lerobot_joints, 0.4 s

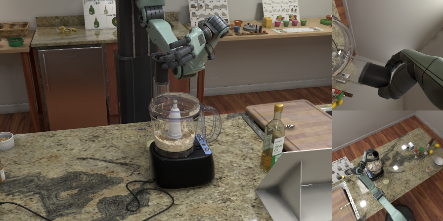R joints 1 62 78 -67 -84 -35, 760 -259 478, -28 -90 -32, 93 -34 14, 67, tips 20 14 149, 31 99 150, 8 101 150, -13 51 67. Torso joints 669. Base. Camera 1835 -788 873, -80 40 -44, 44 90 1
{"j1.pos": 1.4, "j2.pos": 61.9, "j3.pos": 78.1, "j4.pos": -67.3, "j5.pos": -84.4, "j6.pos": -35.0, "grip.pos": 58, "thumb_x.pos": 19.6, "thumb_y.pos": 13.8, "thumb_z.pos": 148.6, "index_x.pos": 31.1, "index_y.pos": 98.7, "index_z.pos": 149.9, "middle_x.pos": 7.5, "middle_y.pos": 101.0, "middle_z.pos": 150.2, "ring_x.pos": -13.4, "ring_y.pos": 50.9, "ring_z.pos": 67.1, "t1.pos": 669.2, "forward.pos": 0.0, "left.pos": 0.0, "turn_left.pos": 0.0}

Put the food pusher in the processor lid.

{"j1.pos": 1.4, "j2.pos": 61.1, "j3.pos": 78.2, "j4.pos": -67.4, "j5.pos": -84.2, "j6.pos": -34.3, "grip.pos": 45, "thumb_x.pos": 20.6, "thumb_y.pos": 29.8, "thumb_z.pos": 147.1, "index_x.pos": 29.7, "index_y.pos": 90.2, "index_z.pos": 149.4, "middle_x.pos": 8.0, "middle_y.pos": 91.0, "middle_z.pos": 148.2, "ring_x.pos": -13.4, "ring_y.pos": 51.9, "ring_z.pos": 67.1, "t1.pos": 669.1, "forward.pos": 0.0, "left.pos": 0.0, "turn_left.pos": 0.0}
